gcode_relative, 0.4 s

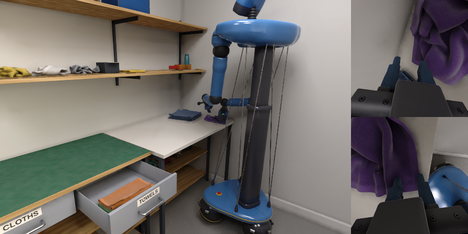R 373 -88 822, 29 -25 -92, -74 -67 -5, 31. L 551 -52 907, 46 -58 -67, -42 52 -74, 36. Base. Camera -1188 1205 1383, 87 -43 -25, -44 -90 1

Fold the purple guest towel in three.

T1 G91 G1 X0.7 Y-0.1 Z-3.0 A0.0 B0.0 C0.0 S28.0
